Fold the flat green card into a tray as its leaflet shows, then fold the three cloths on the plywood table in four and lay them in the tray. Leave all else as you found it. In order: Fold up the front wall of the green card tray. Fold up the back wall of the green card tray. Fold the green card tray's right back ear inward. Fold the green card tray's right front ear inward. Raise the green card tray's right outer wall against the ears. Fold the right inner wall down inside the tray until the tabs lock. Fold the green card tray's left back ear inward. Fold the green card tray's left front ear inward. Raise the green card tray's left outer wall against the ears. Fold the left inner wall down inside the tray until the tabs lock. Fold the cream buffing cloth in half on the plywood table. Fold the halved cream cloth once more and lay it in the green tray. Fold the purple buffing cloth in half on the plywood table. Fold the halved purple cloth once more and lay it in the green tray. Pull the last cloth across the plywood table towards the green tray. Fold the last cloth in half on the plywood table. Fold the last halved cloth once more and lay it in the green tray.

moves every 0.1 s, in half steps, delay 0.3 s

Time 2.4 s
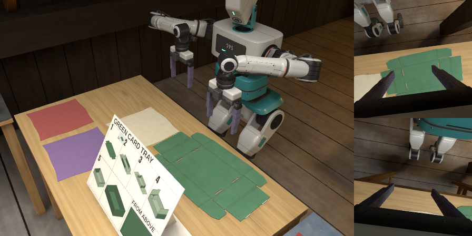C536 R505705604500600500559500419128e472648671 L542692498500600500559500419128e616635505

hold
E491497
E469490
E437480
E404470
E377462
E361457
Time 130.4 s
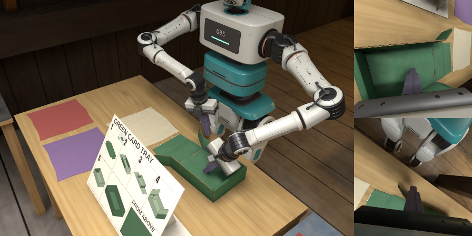C536 R533722519525597498585477453000e467641575 L527729471467586538444450566000e615637452

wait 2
R483504506501504502500
R467508511499508503500 L501524502
R450506508499510503500
R442504499500512504500
R437502483499514506500
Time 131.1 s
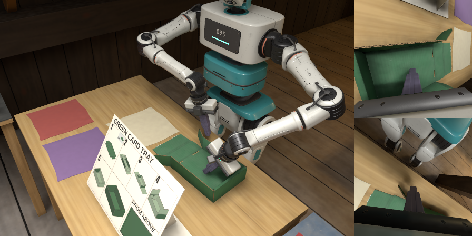C536 R531722520523597497584478451000e465641577 L527730471467586538444450565000e615637452

R439502470499514506500
R448500462498514504500
R462500458498512504500
R474502448496512505500
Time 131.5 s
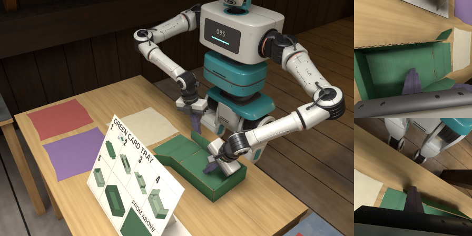C536 R519723519520598494580480443000e461640581 L527730471467586538444450565000e615637452

R484502441495512503500
R500500436494514502500
R512500436494514502500
R521500444494512502500
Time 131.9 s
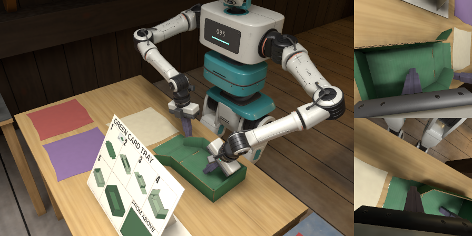C536 R512723509516598490575481437000e464640578 L527730471467586538444450566000e615637452

R526502455494510502500
R530502465493508500500
R532502472493508500500
R532502480496508500500
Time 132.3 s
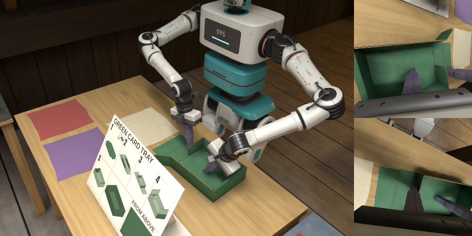C536 R515723497514598485569479430000e470641570 L527730471467586538444450565000e615637452

R532502487496506500500
R525502491497504499500
R518502495497502499500
R510502496
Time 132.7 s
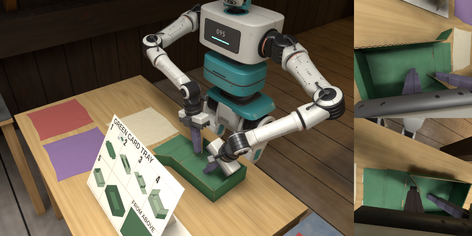C536 R522723492512597480565477427000e474641567 L527730471467586538444450565000e615637452

R501500497
R486498500502498499500
R472492504504496500500
R460486511504494500500
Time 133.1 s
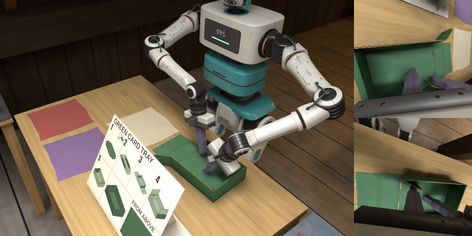C536 R525723491512597478564475427000e475641566 L527730471467586538444450565000e615637452

R457478518506492498500
R459474526506490498500
R467470530506490498500
R476466529504492500500
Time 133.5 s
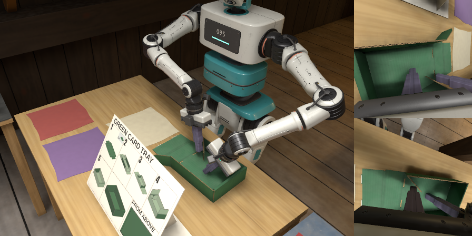C536 R519720493513597481566477429000e471639569 L527730471467586538444450565000e615637452

R483464522504494500500
R490478511
hold
hold
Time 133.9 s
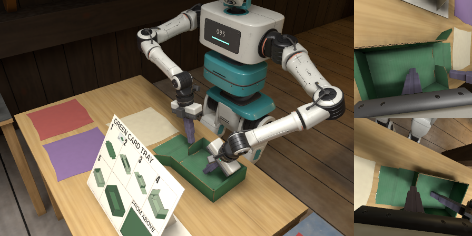C536 R513713500515598485571479432000e466635574 L527730471467586538444450565000e615637452

hold
hold
hold
hold
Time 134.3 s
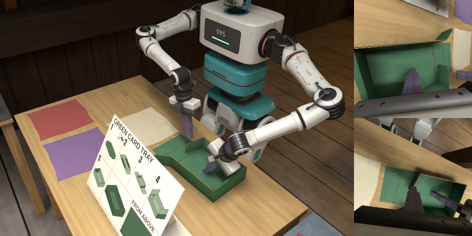C536 R512711501515598486571480433000e465634575 L527730471467586538444450565000e615637452

R498504497
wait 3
R484500486498502501500
R468500473498504504500
R453498459497506507500
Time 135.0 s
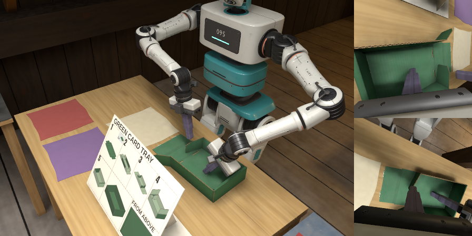C536 R512711501515598486571480433000e465634574 L527730471467586538444450565000e615637452

R441498448497506507500
R436498444495506508500
R435500442494508509500
R436498441494508509500
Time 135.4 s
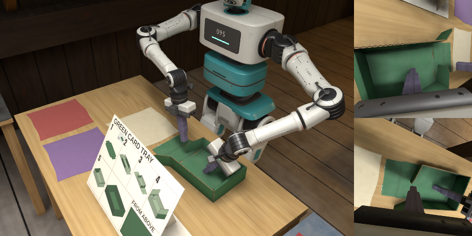C536 R503710493510598483569481431000e467634572 L527730471467586538444450565000e615637452

R435498442494508509500
R435500442494508509500
R439506444494508509500
R454530458
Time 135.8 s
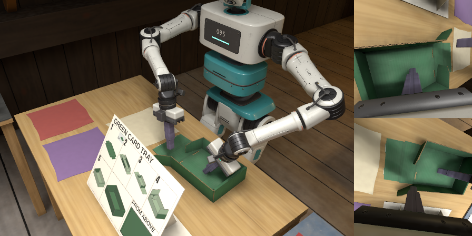C536 R489710480503598479566482427000e472634567 L527730471467586538444450565000e615637452

R471552473498502504500
R484556486
R492546495498500501500
R494534516499500498500
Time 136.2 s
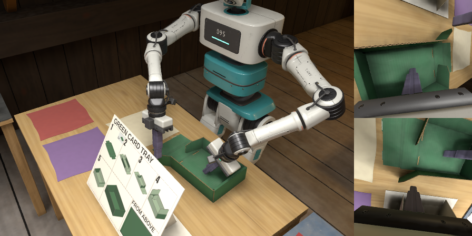C536 R479715472499597477564483425000e479637561 L527730471467586538444450565000e615637452

R491524534501500497500
R495514553504500495500
R509506558506498494500
R519502556506498494500
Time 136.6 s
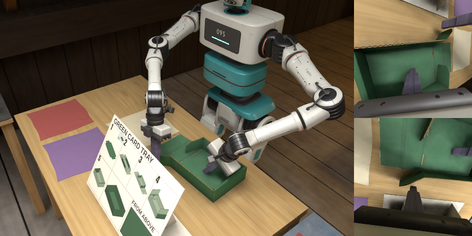C536 R478723475499597476564482426000e477641564 L527730471467586538444450565000e615637452

R532502551507498493500
R540502541507498493500
R546502528506500494500
R553504516505500492500
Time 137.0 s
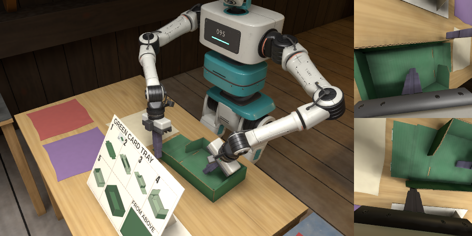C536 R482723488503598480565482426000e467640573 L527730471467586538444450565000e615637452

R560504505504498491500
R564502488504498491500
R559502474502498492500
R546502468502498492500
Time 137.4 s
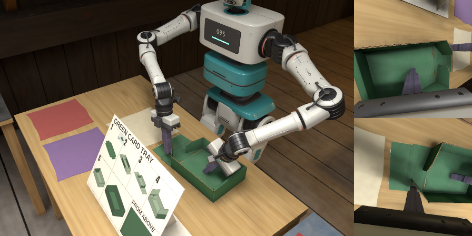C536 R493723492508598482564481426000e467640574 L527730471467586538444450565000e615637452

R536502468502498492500
R527502464502498492500
R519502459500498493500
R512502459501500494500
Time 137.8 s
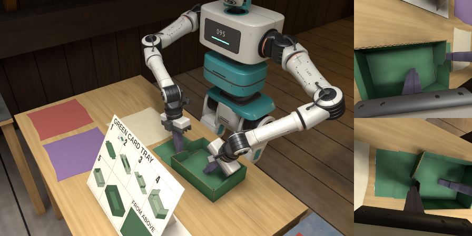C536 R504723486514598484564479426000e474642567 L527730471467586538444450565000e615637452

R505502464500500496500
R501502471
R498502478501500497500
R496502486
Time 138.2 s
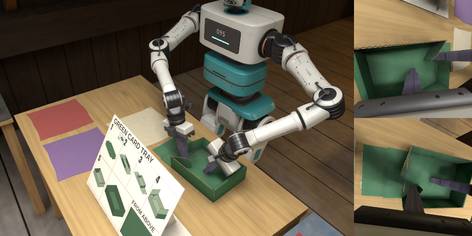C536 R507723478519597485563476426000e482644561 L527730471467586538444450565000e615637452

R498502497
R498498511499500503500
R496494524498500504500
R490486537499502506500 L501524502
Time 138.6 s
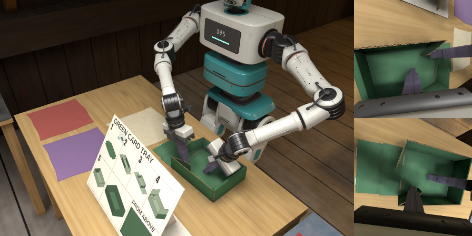C536 R507723476520597485563476426000e485644559 L527730471467586538444450565000e615637452

R483480544499502506500
R476474541499500506500
R472470534502500506500
R473466524502502506500
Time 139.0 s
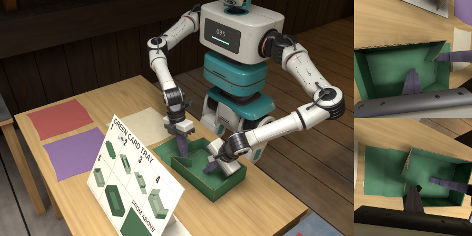C536 R506720483516597483563477426000e475641566 L527730471467586538444450565000e615637452

R479466516
R488478507
hold
hold
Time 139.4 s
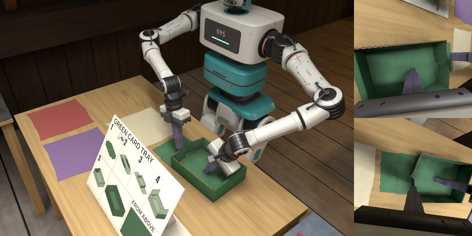C536 R500712490512598483564479426000e468635571 L527730471467586538444450565000e615637452

hold
R494502509503500501540
R490502521504500502540
R485502536507500503540
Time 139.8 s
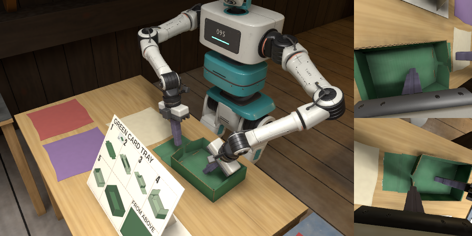C536 R500711490512598483564480426000e468635571 L527730471467586538444450565000e615637452

R481502548509498504540
R478502552510498505540
R479506549510500505532
R483522541508500505500
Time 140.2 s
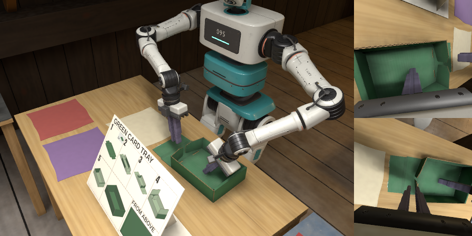C536 R497711498509599487565484425037e465633575 L527730471467586538444450565000e615637452

R487538532507500503500
R489546528507500503500
R489550524505500504500
R494552516504500502500
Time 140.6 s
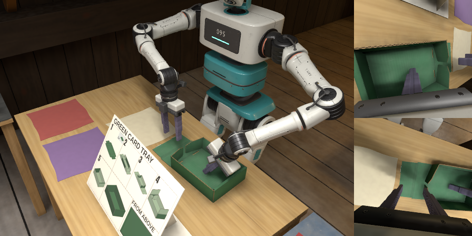C536 R494715507506600493565491425069e461634580 L527730471467586538444450565000e615637452

R495552510504500502500
R497544502
R497532499
R501522497
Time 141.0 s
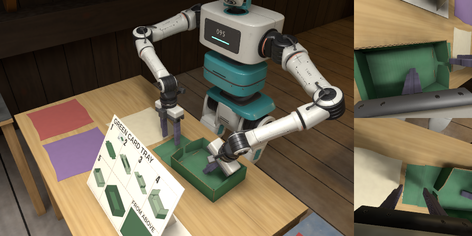C536 R492726512504600496565495424069e462638581 L527730471467586538444450565000e615637452

R500514496
R500510496
R501508494
R502508492
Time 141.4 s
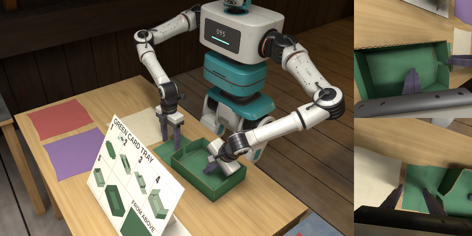C536 R492730512503600496565495424070e463641580 L527730471467586538444450565000e615637452

R505508490
R507508489 L501526502
R507506489
hold
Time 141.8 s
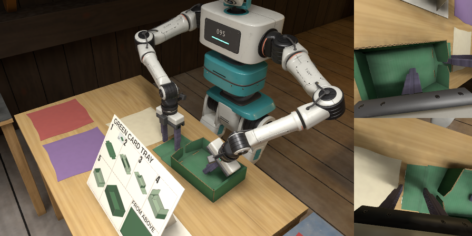C536 R493731511502600497565497424070e463641579 L527730471467586538444450566000e615637452

hold
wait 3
R507478489494500494500
R511452484490500492500
R519438474486500490500e485470514
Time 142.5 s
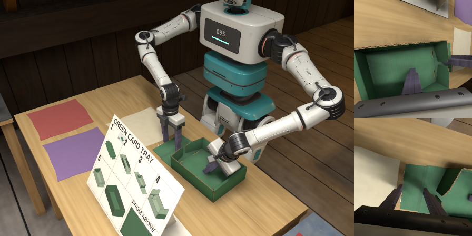C536 R493731511502600497565497424071e464641578 L527730471467586538444450566000e615637452

R529440463484500486500e491478508
R537452453484498486500e498490501
R540468451485498488500e505496492
R538484452487498487500
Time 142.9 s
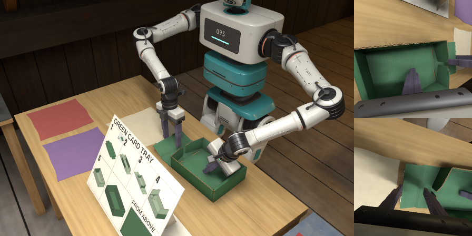C536 R495721509507599492565490424072e461636581 L527730471467586538444450566000e615637452

R531498459489500490500
R519506474
R507508489
R502508496498498497500
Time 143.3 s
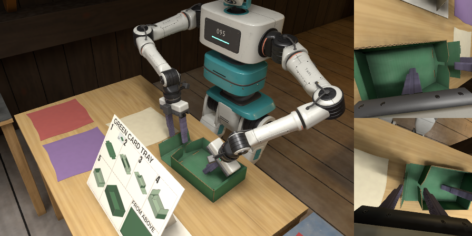C536 R502713500514598484564479426070e463635578 L527730471467586538444450566000e615637452

R501508497
hold
R497508499
R489508509
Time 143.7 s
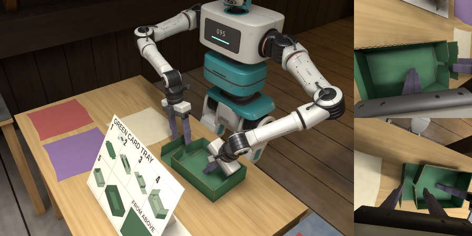C536 R504713498515597482564477427069e463636578 L527730471467586538444450565000e615637452

R481508519
R474512526
R472518530
R473522529
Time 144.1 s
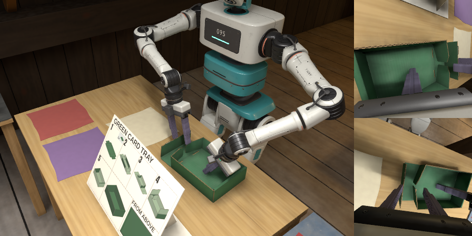C536 R502713500516597482564476427069e461636580 L527730471467586538444450565000e615637452

R476520525
R478512521
R480504520
R480500520
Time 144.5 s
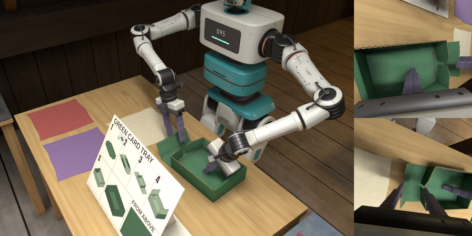C536 R497716506516597482564476427069e457637587 L527730471467586538444450565000e615637452

R478498518
R486498511
hold
hold
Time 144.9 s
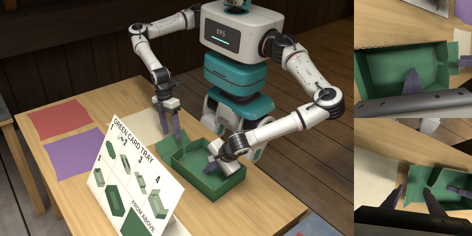C536 R493717511516597481564476427069e455637593 L527730471467586538444450565000e615637452

hold
R496500500500500500466
R492498505
R480502517499502498500
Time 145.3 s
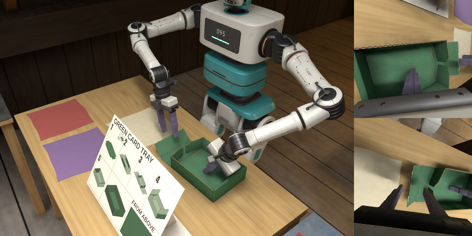C536 R492716512516597482564476427069e455637594 L527730471467586538444450565000e615637452

R470506531498500497500
R466512536498500497500
R470520531498500497500
R481534519498500497500
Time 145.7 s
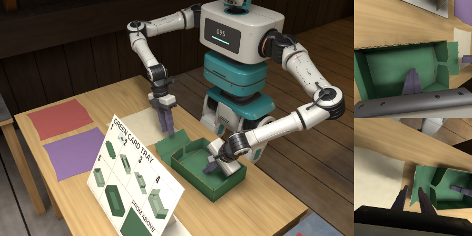C536 R488716517517597480563474427035e452637599 L527730471467586538444449565000e615637452

R493544507498500497500
R501542497498500497500
R505530490495500496500
R512514481486500490500
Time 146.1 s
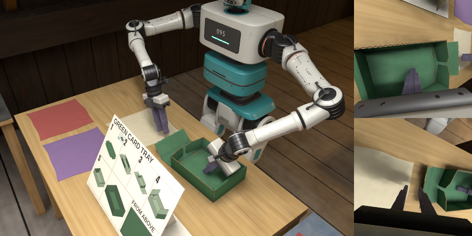C536 R484722522519596478563471428035e451640606 L527730471467586538444450565000e615637452

R517502475479500482500
R521494473476500477500
R521488470473500477500
R525486468472500475500
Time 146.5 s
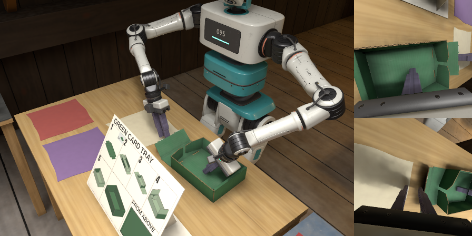C536 R487726518527591469560459431035e452645609 L527730471467586538444450565000e615637452

R526484467472500475500
R526484467472500475500
R527484464472500478500
R529488463476500480500
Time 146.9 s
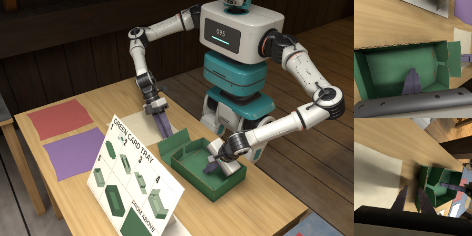C536 R492723512542577452550436442035e453653616 L527730471467586538444450565000e615637452

R529492463479500482500
R530494462485500488500
R532494461494500494500e508510471
R530494462502500499500e500492462
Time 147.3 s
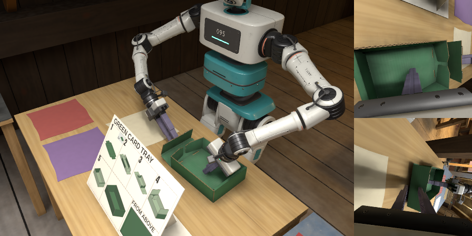C536 R498720505553559439539420455035e457662618 L527730471467586538444450565000e615637452

R537494458505500504500e497482450
R543500452513500509500
R547504451519498514500
R545512455521498518500
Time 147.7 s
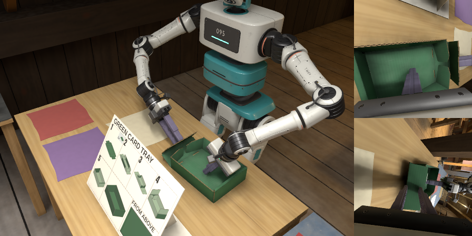C536 R502717500552560439539420455037e457660613 L527729470467587537443451566000e615636452

R539518461520500516500
R533526470513500509500
R523534481
L499528510
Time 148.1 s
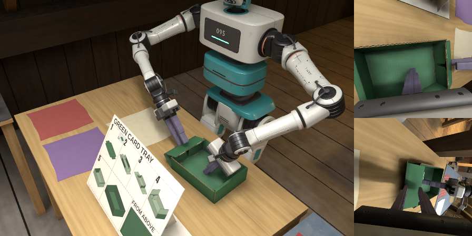C536 R507713494542575450549434443035e456648597 L527730470467587536443451566000e615636452

hold
R512538493
R508530495
R503520498
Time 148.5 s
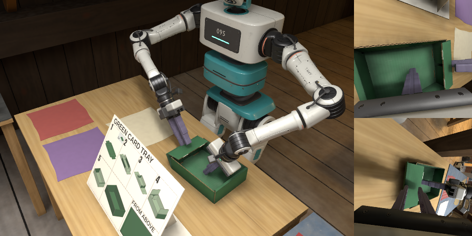C536 R508712492542577451550436442034e457647594 L527730470467587536443451566000e615637452

R496516505499500498500
R490514514496500498500 L499526510
R484518520494500494500
R482520521493500493500 L499524510
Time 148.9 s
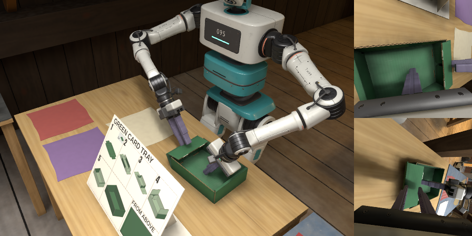C536 R508712492542576451550436442035e456647595 L527730470467587537443450566000e615637452

R482520521492500491500
R482522521492500491500
R481524522492500491500
R478524521490500492500 L499524510
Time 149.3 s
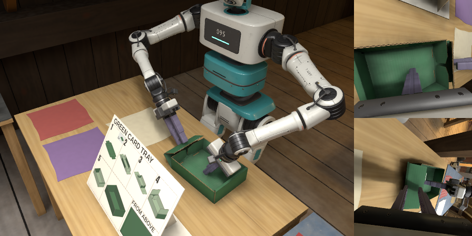C536 R504715497545572447547430446036e455651604 L527730470467587537443450566000e615636452

R482526516493500493500
R488526510497500495500
R493518504499500498500
hold
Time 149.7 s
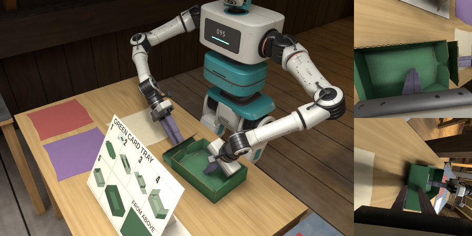C536 R500719501550565443543424451036e456658612 L527730470467587537443450566000e615636452

hold
R499504498500502500516
hold
hold
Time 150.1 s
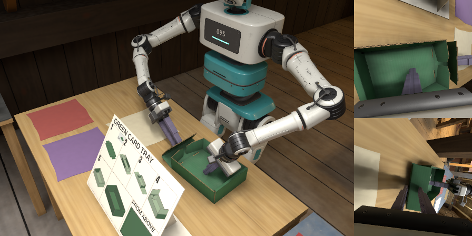C536 R500721502550564442542423452036e456659613 L527730470467587537443450566000e615636452

hold
hold
hold
hold
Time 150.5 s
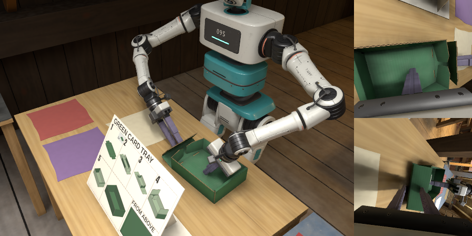C536 R500721502550564441542423452052e456660614 L527730470467587537443450566000e615636452

hold
R503496493
R509492487
R514492481499498498500
R515494479498500497500
R515496479498500497500
R517496478498500497500
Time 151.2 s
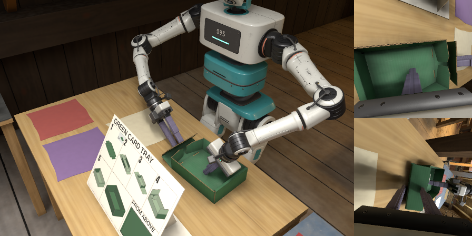C536 R501720501550564441542423452051e456659611 L527730470467587537443450566000e615636452

R519498474496500498500
R522500472
R522502472
L498526511504502500500
